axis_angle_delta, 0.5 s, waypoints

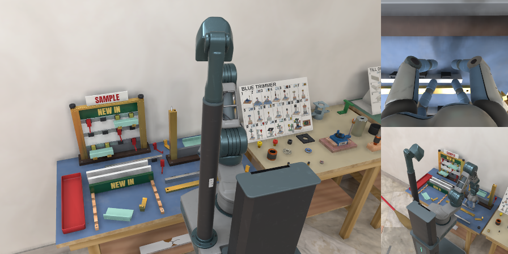R 478 -58 42, -3 0 -100, -67 -74 2, 54, tips 0 -35 158, 35 0 158, 0 39 158, -40 0 158. Base. Camera -700 415 1096, 80 -24 -55, -28 -96 2

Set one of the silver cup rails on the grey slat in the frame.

position: -0.6 1.3 2.5; rotation: 0.09 -0.99 0.11 0.2; gripper: 5.1; thumb: 0.0 0.0 0.0; index: 0.0 0.0 0.0; middle: 0.0 -0.4 0.0; ring: 0.5 0.0 0.0
base: 0.0 0.0 0.0
